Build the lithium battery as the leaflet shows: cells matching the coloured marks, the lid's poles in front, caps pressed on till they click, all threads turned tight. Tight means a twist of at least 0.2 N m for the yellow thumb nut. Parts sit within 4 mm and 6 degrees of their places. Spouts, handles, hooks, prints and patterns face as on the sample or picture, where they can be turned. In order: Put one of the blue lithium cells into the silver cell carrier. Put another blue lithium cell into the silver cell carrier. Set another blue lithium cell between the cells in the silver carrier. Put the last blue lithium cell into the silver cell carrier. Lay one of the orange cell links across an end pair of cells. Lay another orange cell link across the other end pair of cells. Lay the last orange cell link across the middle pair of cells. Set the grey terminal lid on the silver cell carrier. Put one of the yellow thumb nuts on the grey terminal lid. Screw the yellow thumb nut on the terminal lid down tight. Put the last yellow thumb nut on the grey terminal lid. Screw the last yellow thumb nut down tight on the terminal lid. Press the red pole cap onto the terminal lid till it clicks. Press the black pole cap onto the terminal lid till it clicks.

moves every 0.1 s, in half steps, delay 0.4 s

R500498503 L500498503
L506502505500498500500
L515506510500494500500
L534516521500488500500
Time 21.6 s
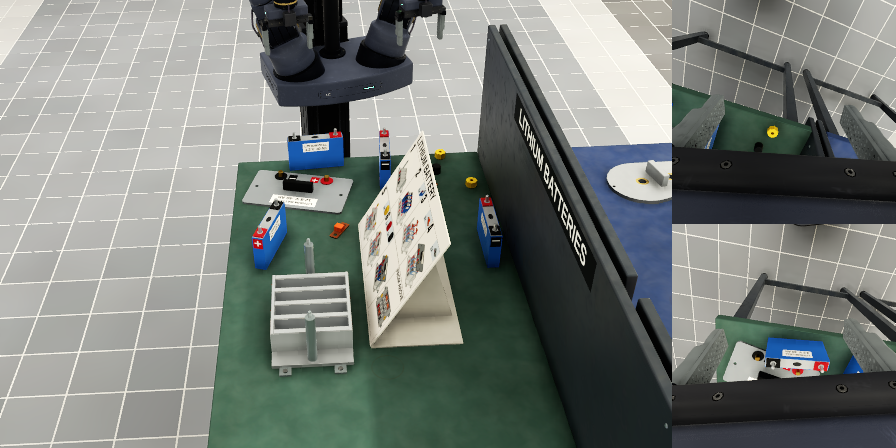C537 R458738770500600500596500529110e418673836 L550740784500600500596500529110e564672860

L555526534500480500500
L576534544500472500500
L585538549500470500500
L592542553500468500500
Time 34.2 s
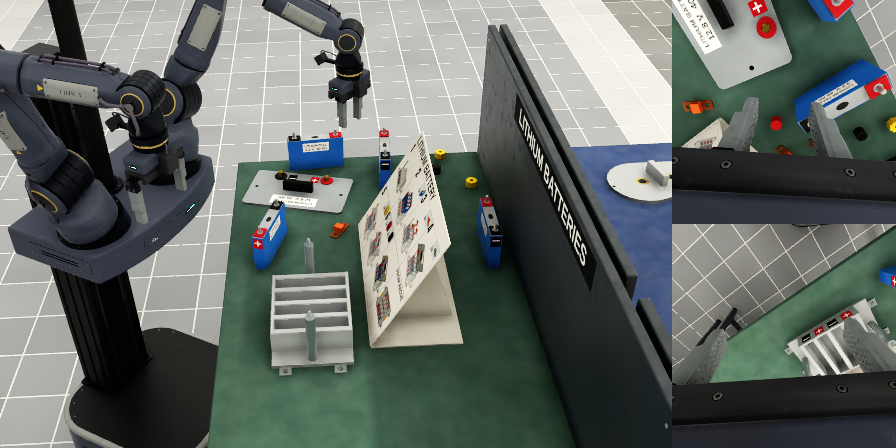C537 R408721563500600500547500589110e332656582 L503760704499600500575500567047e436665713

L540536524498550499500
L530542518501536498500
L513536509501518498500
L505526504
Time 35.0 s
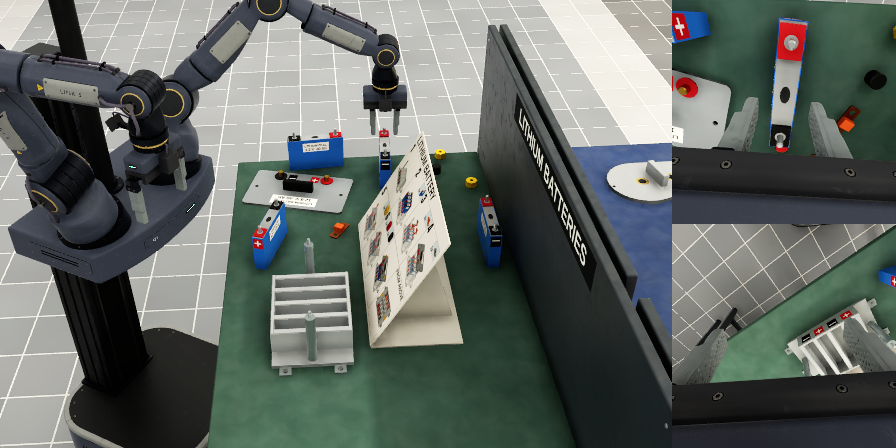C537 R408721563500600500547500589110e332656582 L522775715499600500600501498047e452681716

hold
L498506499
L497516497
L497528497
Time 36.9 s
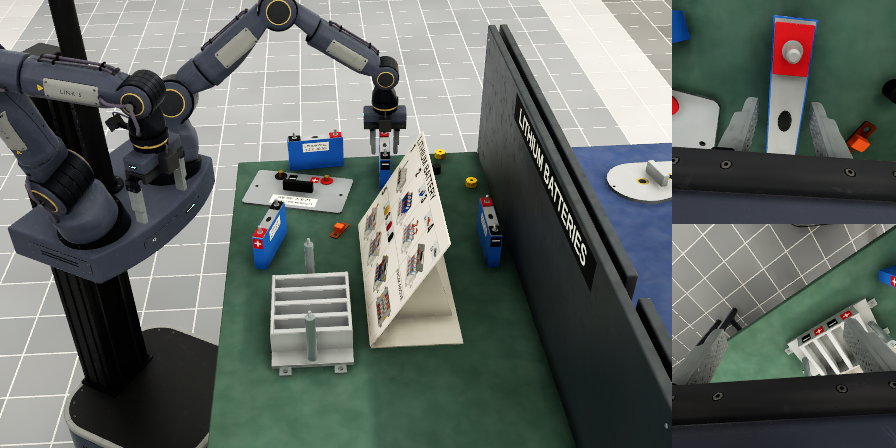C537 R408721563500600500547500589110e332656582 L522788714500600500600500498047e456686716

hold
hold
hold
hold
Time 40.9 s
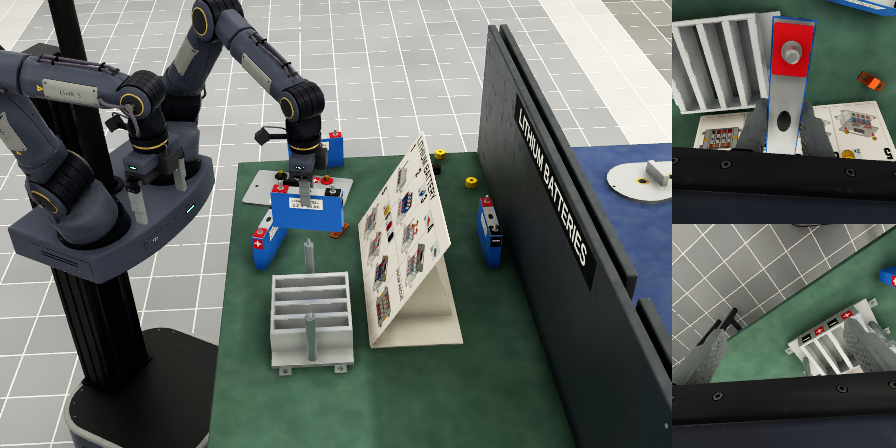C537 R408721563500600500547500589110e332656582 L474748597499600500509500600027e429671658

L501556498
L502536504
L499520504
L499500504
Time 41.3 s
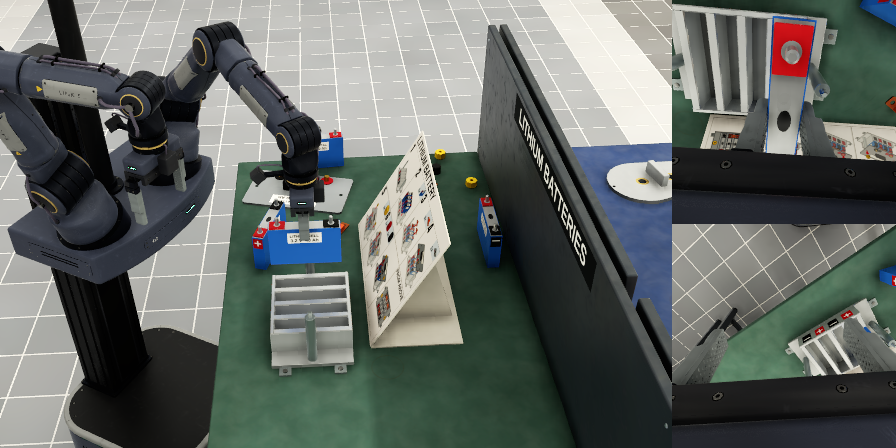C537 R408721563500600500547500589110e332656582 L473762585500600500496500600027e430681647

L499492504
hold
hold
hold
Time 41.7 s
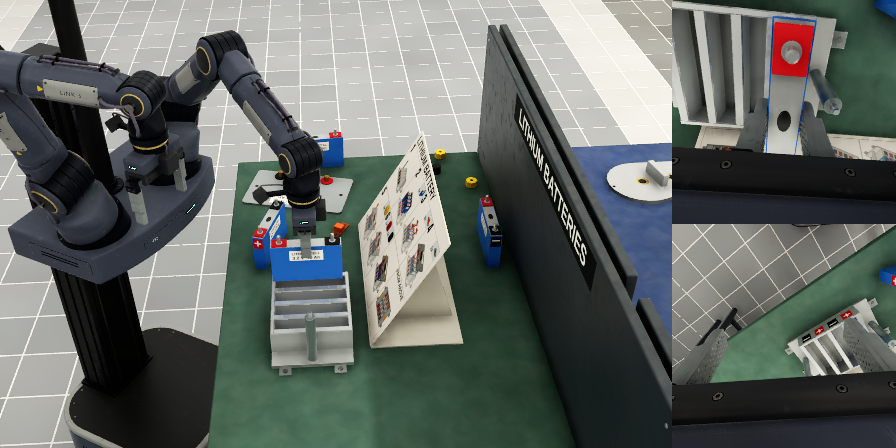C537 R408721563500600500547500589110e332656582 L473769586500600500496500600027e431683646

hold
L499488504
L500488506
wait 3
L500498503
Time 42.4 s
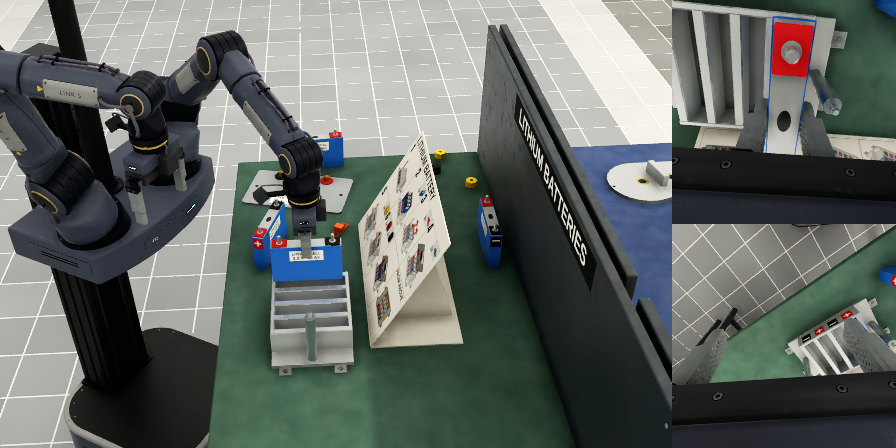C537 R408721563500600500547500589110e332656582 L474769586500600500496500600027e431683646

L503508503
L503516503
L500520503
L499528504
L499536504
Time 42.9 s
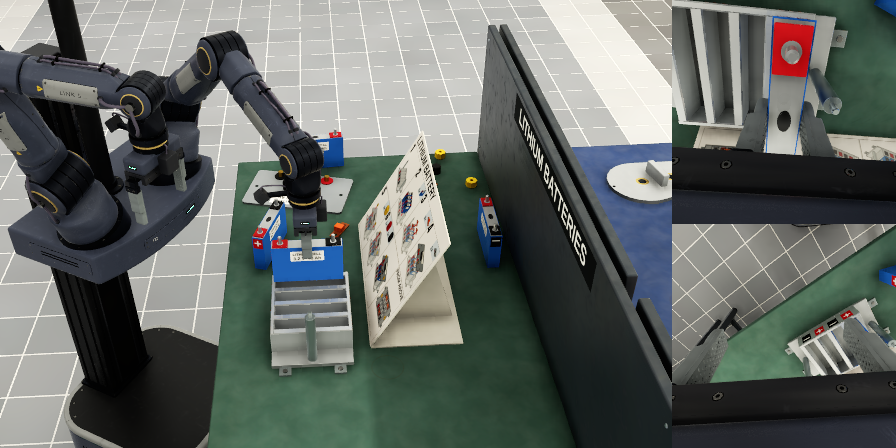C537 R408721563500600500547500589110e332656582 L474771586500600500496500600027e432684646

L497534503
L497526503
L499516504
L499508504
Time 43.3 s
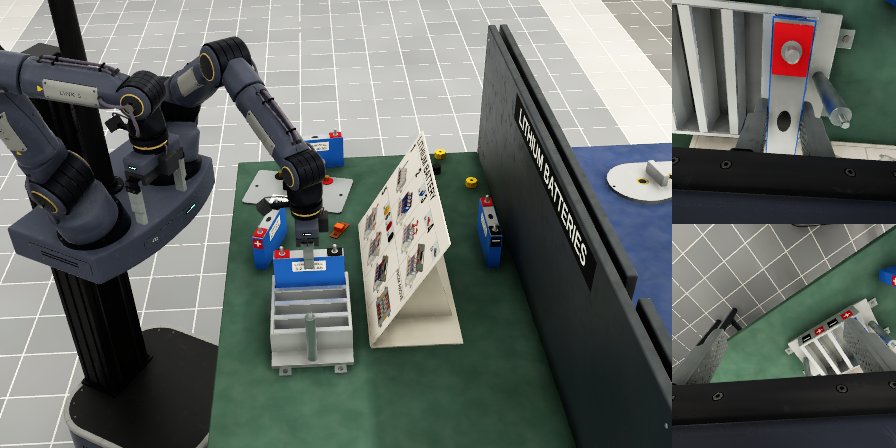C537 R408721563500600500547500589110e332656582 L475779586500600500496500600028e433687644

hold
L499492502
hold
hold
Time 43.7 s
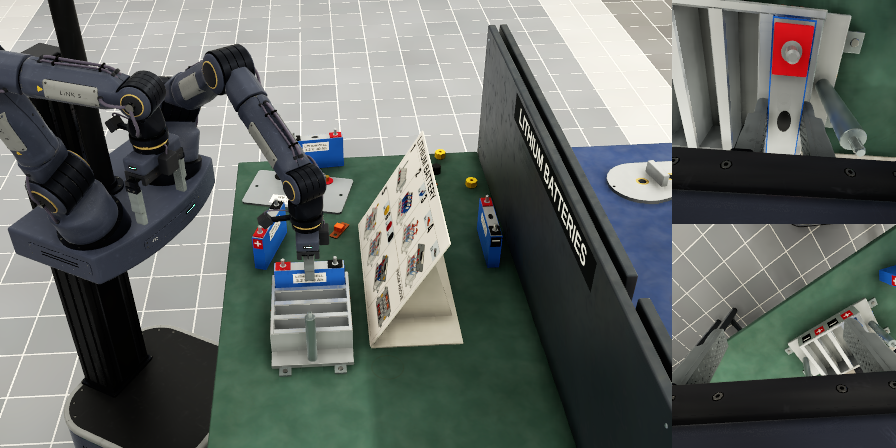C537 R408721563500600500547500589110e332656582 L475786586500600500496500600028e434689642

L499500504498500499510
L499500504498500499506
L499500504500500500500
hold
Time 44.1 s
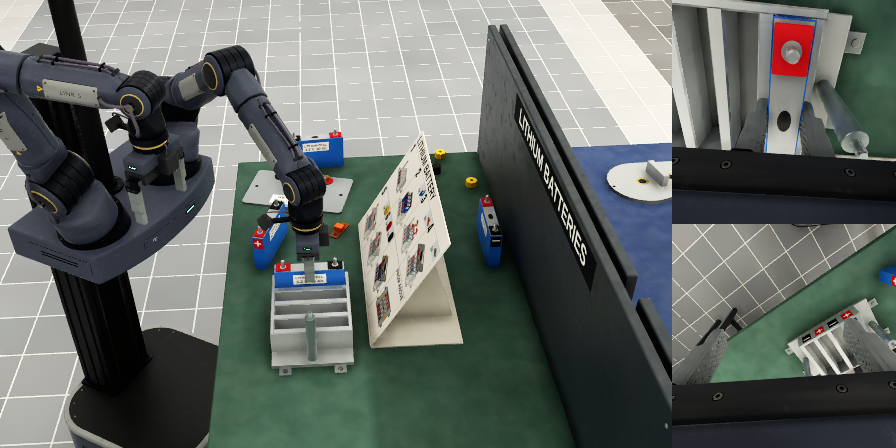C537 R408721563500600500547500589110e332656582 L475786586500600500496500600027e434690642

hold
hold
L497498503
L499488502
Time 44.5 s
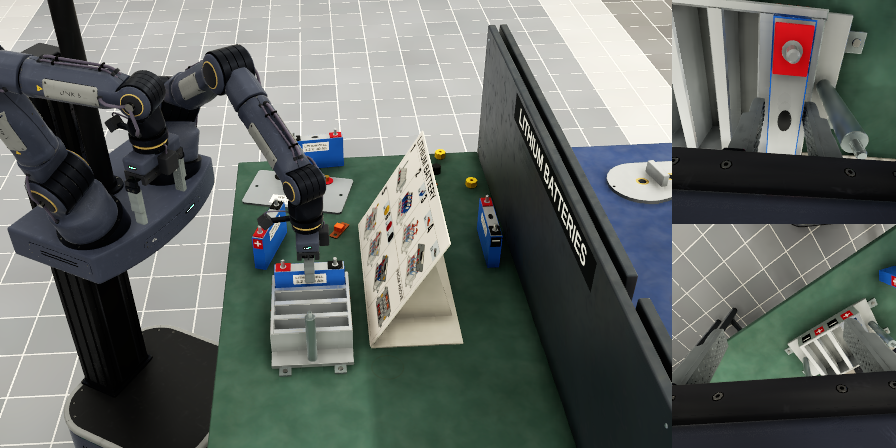C537 R408721563500600500547500589110e332656582 L475786586500600500496500600035e434690642

L499474502
L500450503
L499430507
L499428523
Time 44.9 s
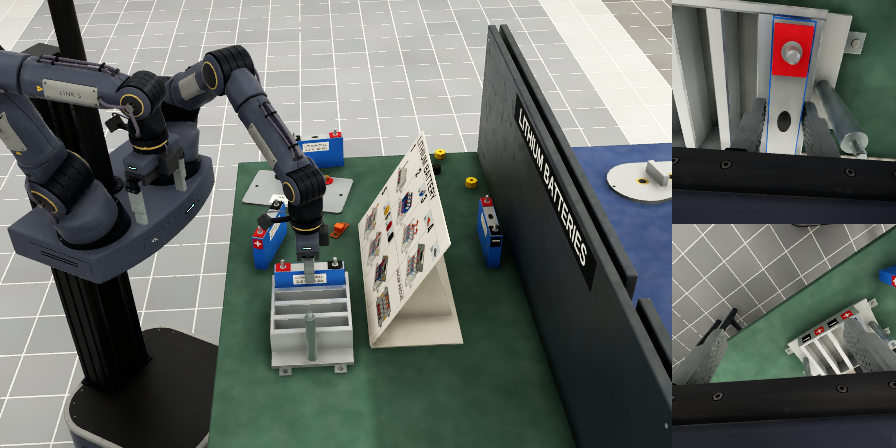C537 R408721563500600500547500589110e332656582 L474785586500600500496500600033e434689642

R499498504500500500460 L500438543500498500500
R504504511500494500460 L501456572
R510512522500486500460 L501478593
R520524541500474500500 L503488608500498500500
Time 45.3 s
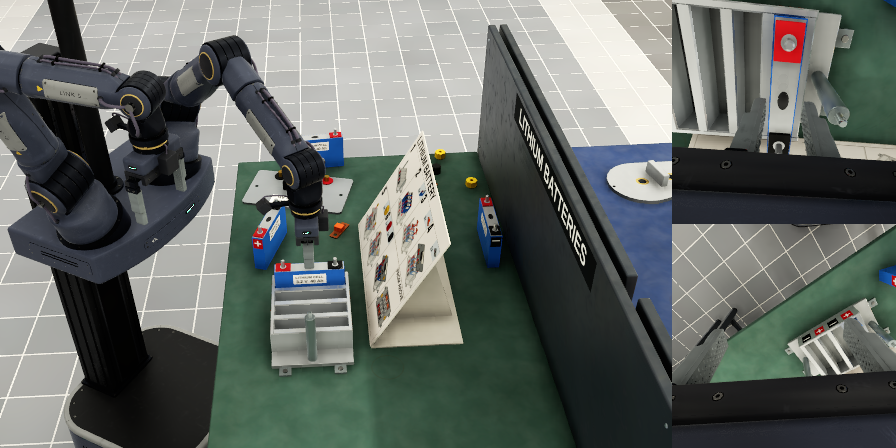C537 R408721563500600500547500589110e332656582 L475773588500600500496500600033e432683646

R530534557500462500500 L503490610
R538544569498452499460 L501492609500496500500
R543550576498446499464 L500492611
R543550579500446500500 L501492609502498501500
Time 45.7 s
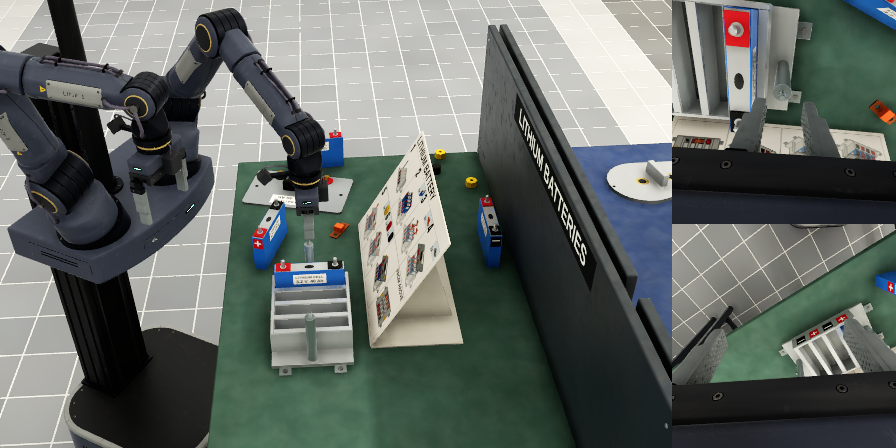C537 R410724567500600500537500593098e334656581 L475767606500600500495500600033e431672660

R544552580500444500500 L503492608502498501500
R546554582501442498500 L501492609
R544552580501444498500 L501492606500498500500
R543554582501444498500 L501492609500496500500
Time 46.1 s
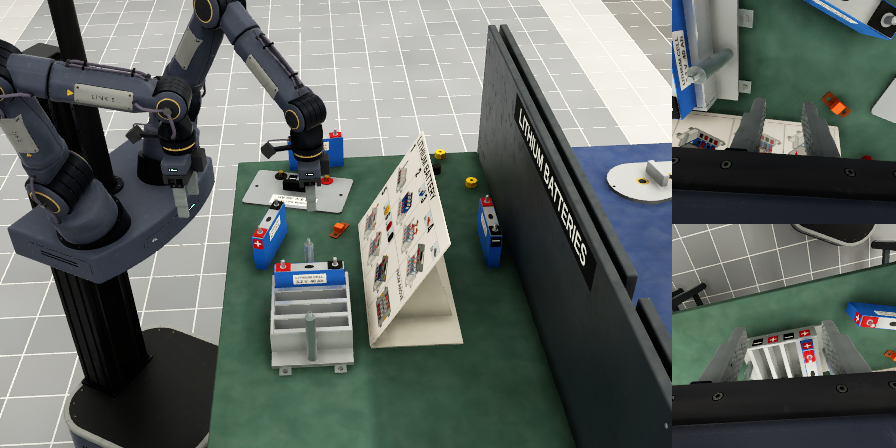C537 R419735583499600500500500600055e344656577 L475765629500600499493501600033e429663675

R544552580500444500500 L501492609
R544552580500444500500 L501490609
R543552579501444498500 L501492606500498500500
R543554579501444498500 L501492603
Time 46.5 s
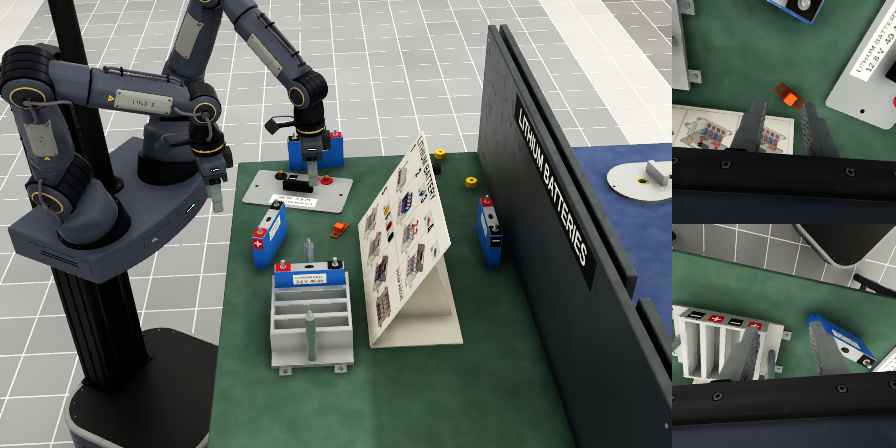C537 R429747600500600500459500591047e361659575 L476764652500600499491501600033e426659691

R544554580501444498500 L501492601503498500500
R544552577501446498500 L500492587503498500500
R540552574500448500500 L500494571
R528552556498460499500 L498496548500498500500
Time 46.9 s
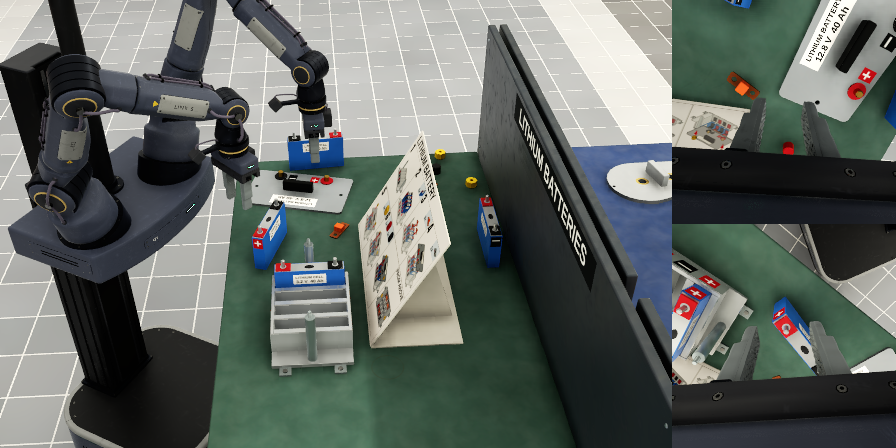C537 R439758617499600500425500566047e381666577 L477762675500600499490501599033e421657704

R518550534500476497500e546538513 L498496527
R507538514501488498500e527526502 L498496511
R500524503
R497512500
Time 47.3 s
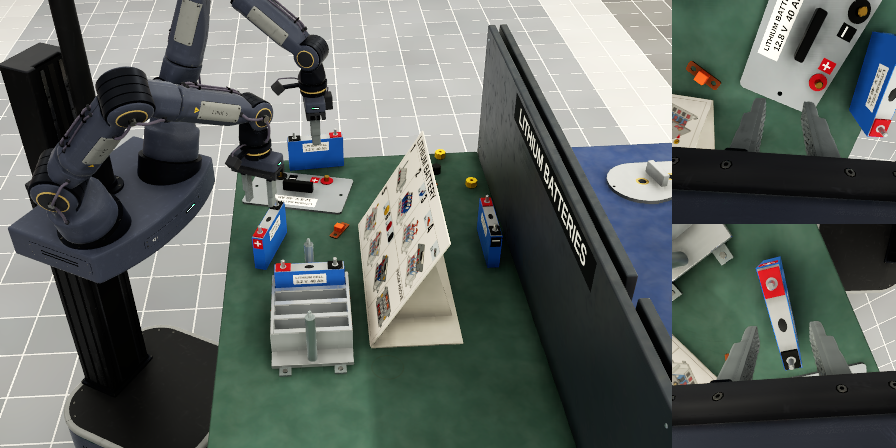C537 R448770632499600499406499534047e398675584 L477761690500600499488501599033e417656711

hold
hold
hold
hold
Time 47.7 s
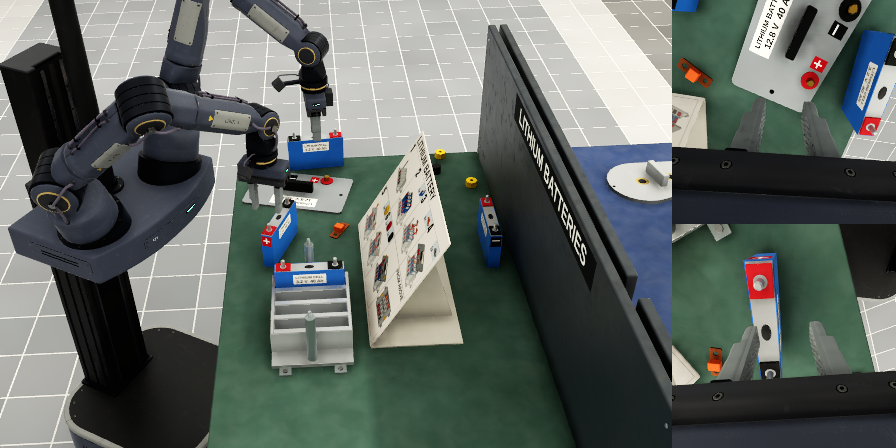C537 R449776634499600500404500529047e402679585 L477761692500600500488500599033e417656712

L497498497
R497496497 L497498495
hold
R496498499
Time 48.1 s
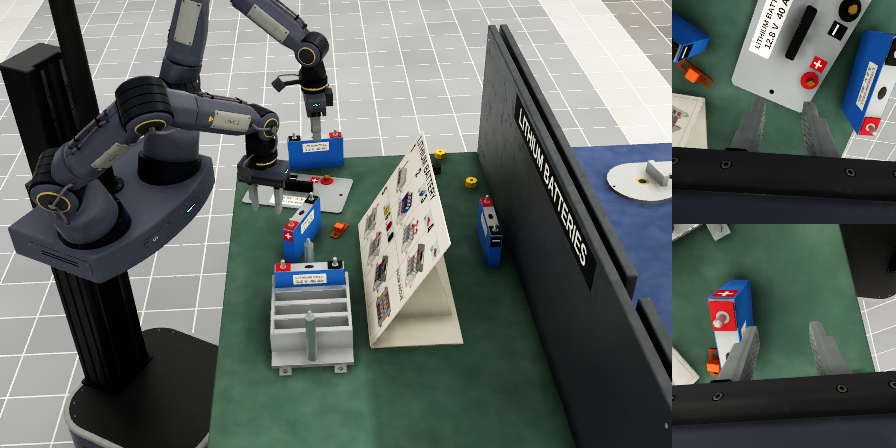C537 R449776634500600500404500529047e402679585 L477761692500600500488500599033e417656712

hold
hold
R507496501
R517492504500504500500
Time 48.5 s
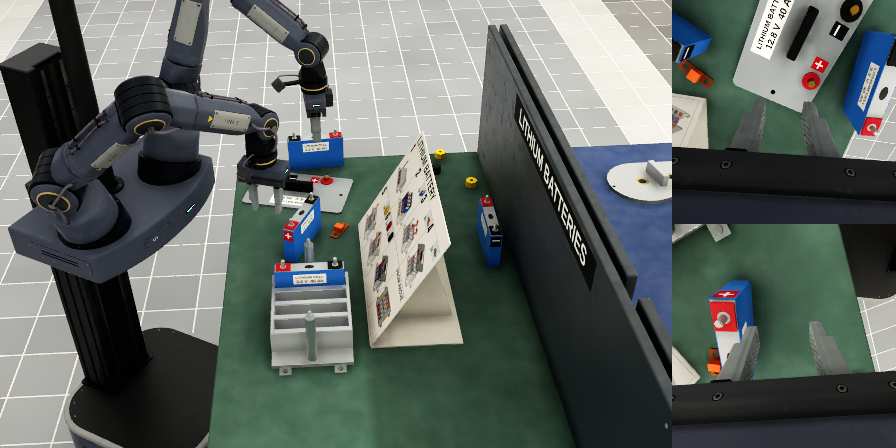C537 R449776634500600500404500529047e402679585 L477761691500600500488500599033e417656711

R536486510500506500500
R552482516501508498500
R564480518501510498500
R562484517500512500500
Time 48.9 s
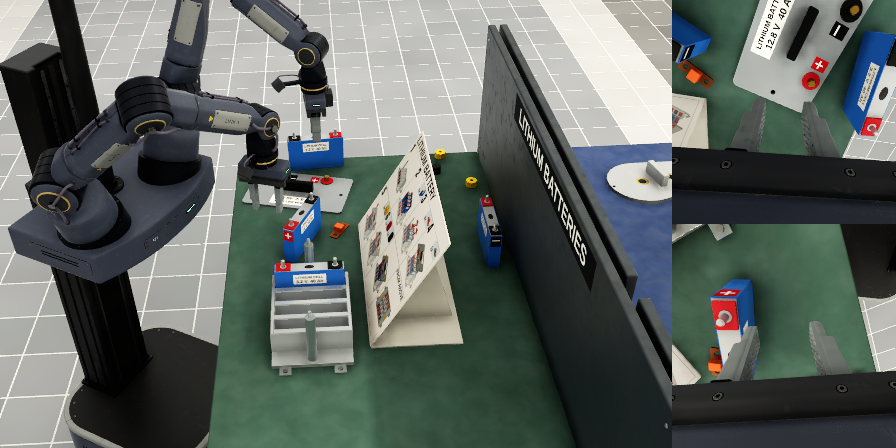C537 R451775635499600500405500530047e402679586 L477761691500600500488500599033e417656711

R549500513498510499500
R532516509
R516522503501502498500 L496498499
R504518501
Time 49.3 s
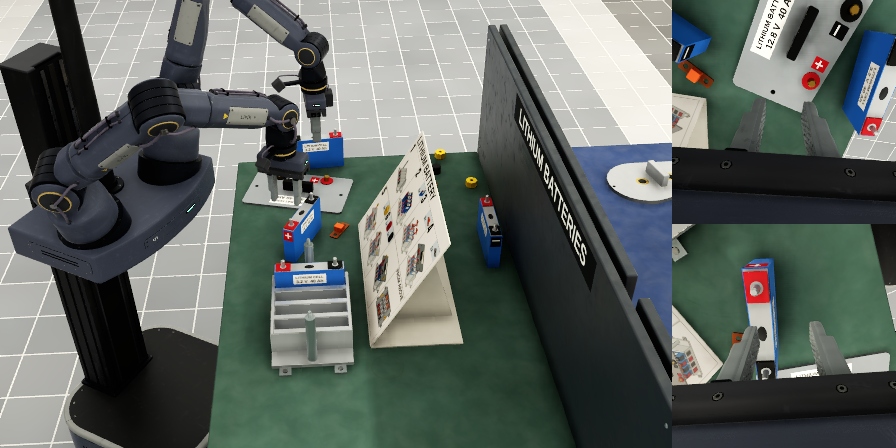C537 R464772638499600500407499537047e408684591 L477761691500600500488500599033e417656711

hold
hold
hold
R497508500
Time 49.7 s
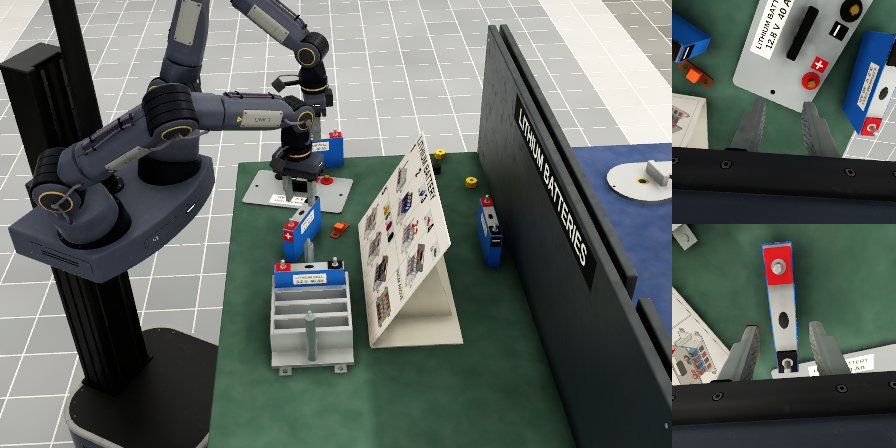C537 R469776640500600500408500539047e412688594 L477761691500600500488500599033e417656712

R497518500
R497528500
R498534499
R497536497
R496534499
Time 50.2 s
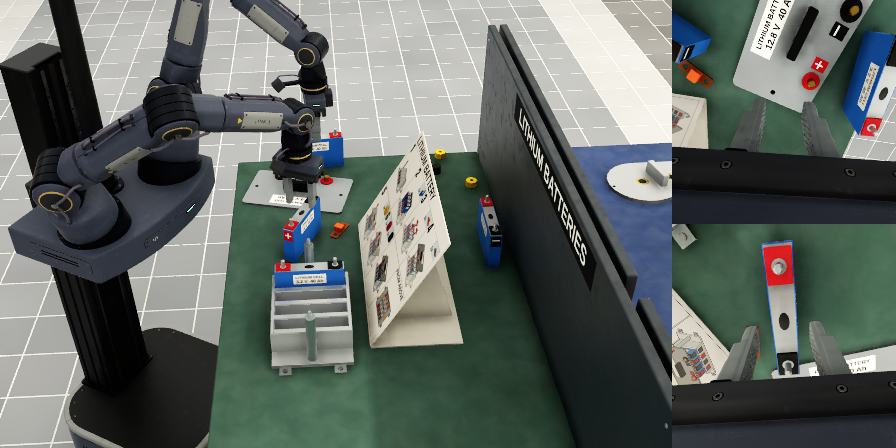C537 R468777640500600500408500539047e412689594 L477761691500600500488500599033e417656711

R497526500
R498516499
R498508499
hold
